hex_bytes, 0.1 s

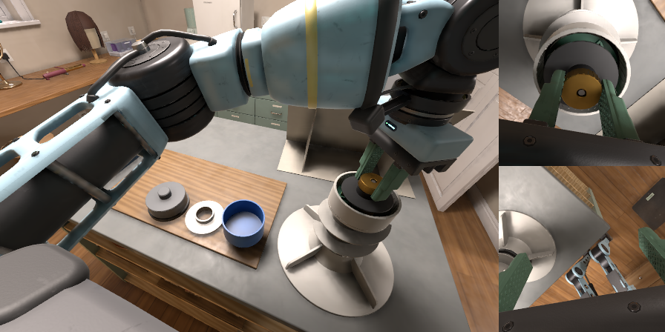R 426 166 76, 0 100 0, 54 0 -84, 110. L 196 234 219, -1 100 1, -17 -1 99, 35. Base. Head 23 42. Camera 474, 0 67 74, 100 0 0

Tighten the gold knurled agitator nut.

800800800800800800000800800800800800800BC9800800800800800
